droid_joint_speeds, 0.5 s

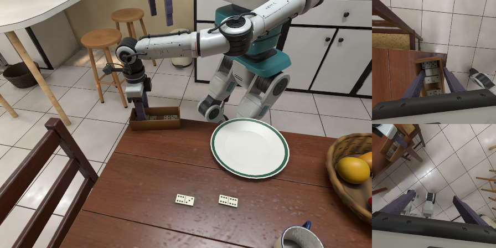R joints 110 41 -85 114 111 -100 76, 375 -148 267, 0 0 -100, 0 -100 0, 128. L joints 78 6 -84 44 79 -85 6, 603 91 30, 0 0 -100, -52 -85 0, 61. Torso joints 318. Camera 760 665 567, -35 -60 -72, -84 54 -4

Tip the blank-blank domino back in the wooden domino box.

[0.00, 0.00, 0.00, 0.00, 0.00, 0.00, 0.00, 0.00, -0.02, -0.01, 0.00, -0.02, -0.01, 0.02, -0.01, 0.57, 0.000]
